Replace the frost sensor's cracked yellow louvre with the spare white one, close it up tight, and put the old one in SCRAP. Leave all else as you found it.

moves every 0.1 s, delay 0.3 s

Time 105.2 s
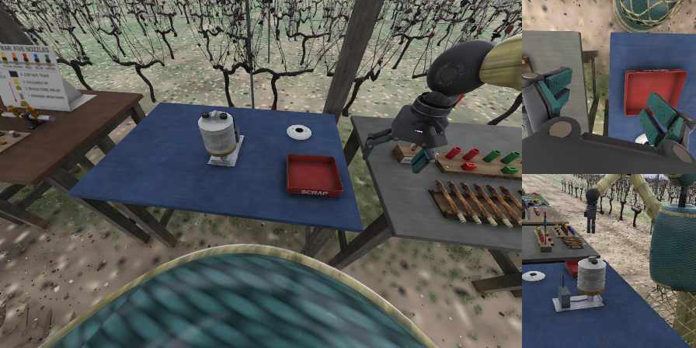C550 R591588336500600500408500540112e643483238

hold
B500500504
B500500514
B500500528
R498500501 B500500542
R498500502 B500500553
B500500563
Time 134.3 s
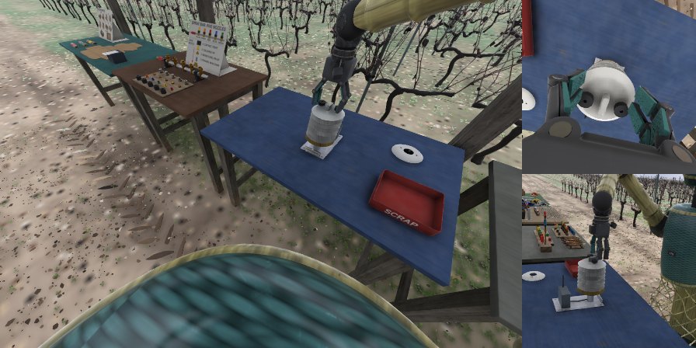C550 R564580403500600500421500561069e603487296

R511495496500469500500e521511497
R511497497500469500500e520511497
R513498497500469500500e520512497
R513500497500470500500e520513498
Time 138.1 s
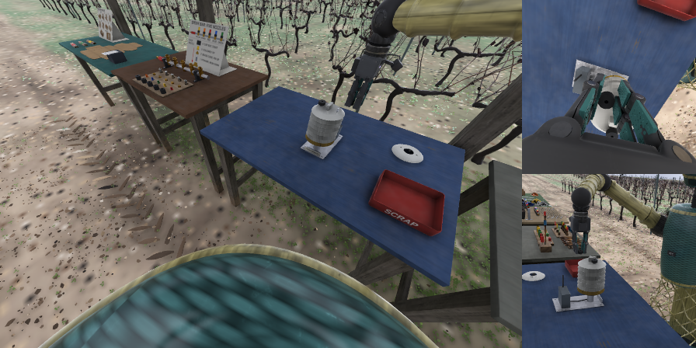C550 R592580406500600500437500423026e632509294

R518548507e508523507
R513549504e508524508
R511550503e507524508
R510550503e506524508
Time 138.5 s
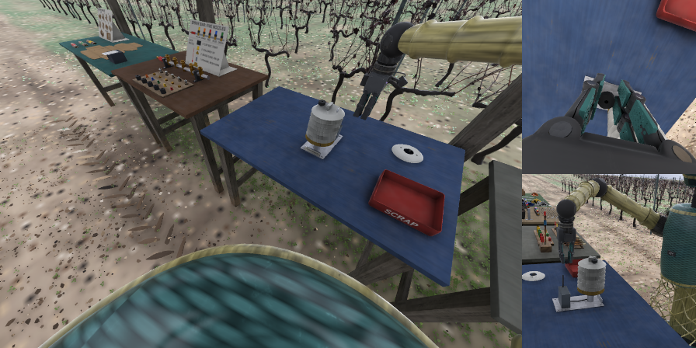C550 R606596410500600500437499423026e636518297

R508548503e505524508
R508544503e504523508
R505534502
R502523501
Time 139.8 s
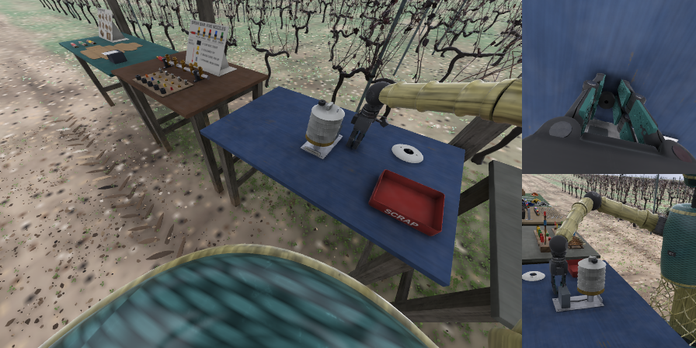C550 R614635413500600500437500423026e640537304

hold
R500500500
R500499500
R500490500
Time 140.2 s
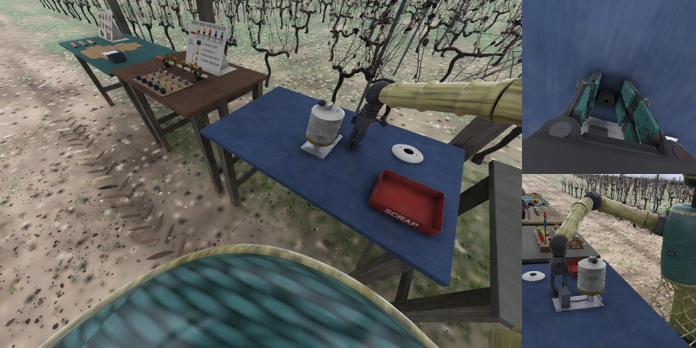C550 R614635413500600500437500423037e640537304

R500478500500500500504
R500465500500502500500e500485493
R499457499500505500500e499482492
R499451500500506500500e497478492
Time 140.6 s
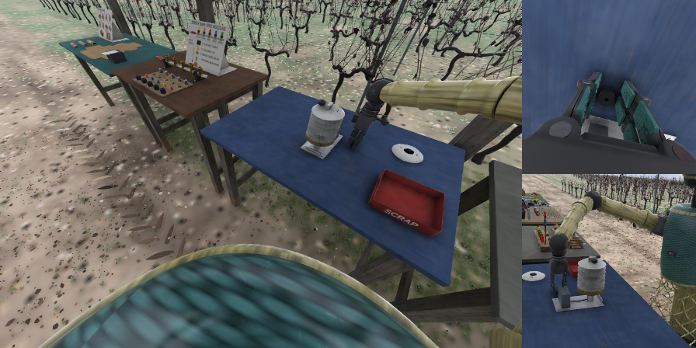C550 R614632413500600500437500423037e640536303

R499448500500507500500e495477492
R500446500500507500500e493476493
R499447500499507500500e492478494
R495447501499507500500e489477496
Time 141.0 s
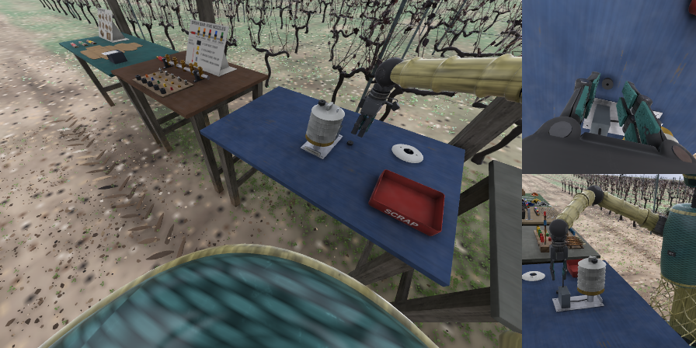C550 R614613413500600500431500427041e639529300

R487450501500508500500e487477498
R476456502500509500500e483478500
R465464502500509500500e479480505
R456476504500509500500e476483508
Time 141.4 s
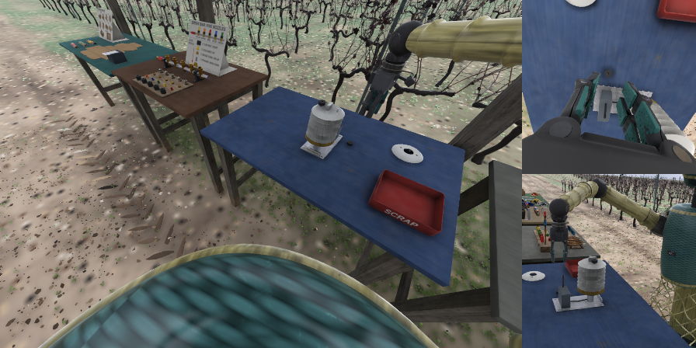C550 R612590413500600500424500435041e636518297

R450486504500508500500e475487511
R448494504499507500500e474490513
R447499504499507500500e474492514
R446500504500507500500e473492514
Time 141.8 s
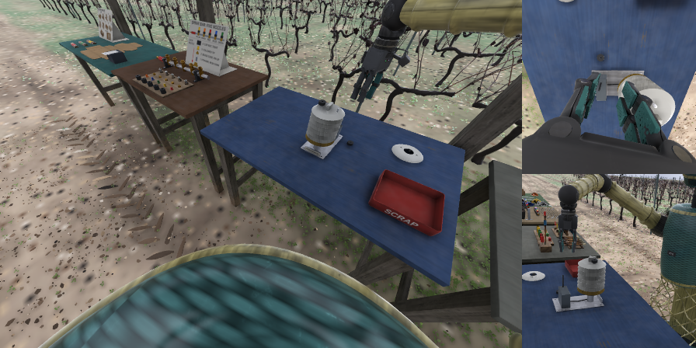C550 R597577415500600500416500446041e628509298

R447500503500507500500e473493513
R455502503500506500500e477496511
R465506503500505500500
R480512502
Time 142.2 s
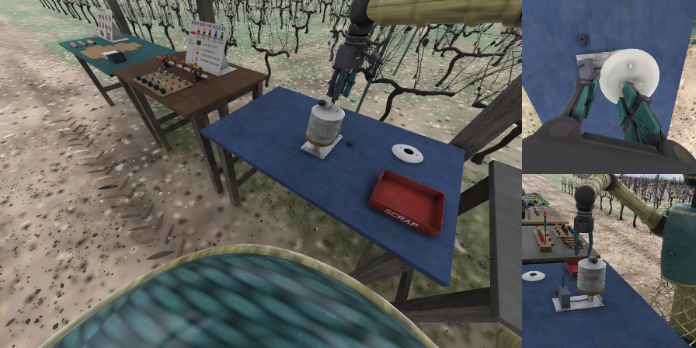C550 R574576416500600500411500455041e616506304

R492516500
R499514500501500501500
R501509500
hold
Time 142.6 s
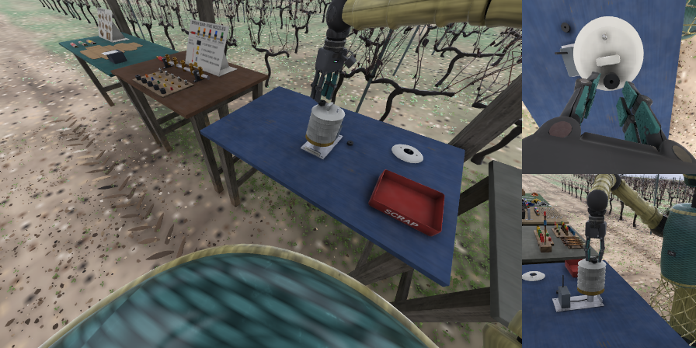C550 R561580417501600499408501461041e608505309

R499501499500500500478
hold
hold
hold
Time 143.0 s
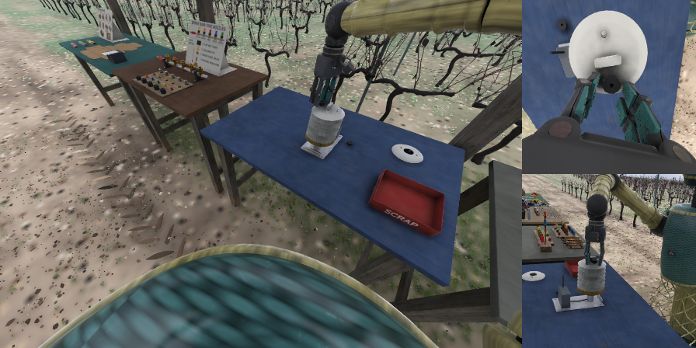C550 R561583417500600500408500461041e608506309

R499499500500498500500
R498499499500486500500
R496499498500474500500e508509502
R496499498500469500504e510512502
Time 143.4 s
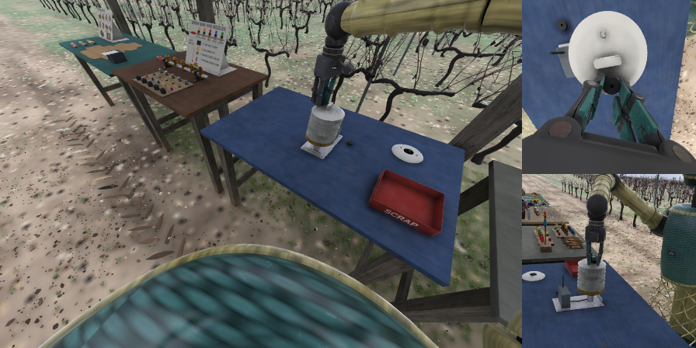C550 R561583417500600500408500460026e608506309

R496499498500471500500
R497498498500482500500
R498497499500493500500
hold
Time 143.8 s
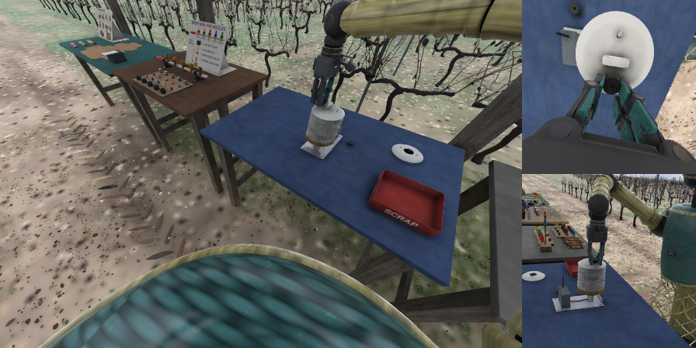C550 R560583417500600500429500430025e611508310

hold
hold
R499499500
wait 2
R499491500
R497484499
R489486493
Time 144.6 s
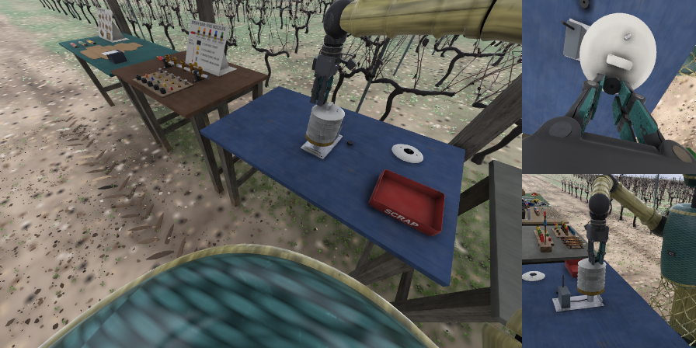C550 R560582416500600500437500422026e612509310

R480496485e498493496
R469505478e498493496
R462511474
R461518473
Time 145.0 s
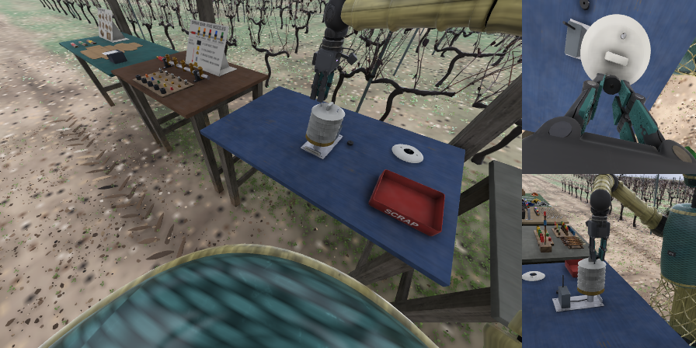C550 R558578415500600500437500422026e611507309

R464527475
R471537480499500501500e496506507
R478543485e498513511
R486548490e499516512
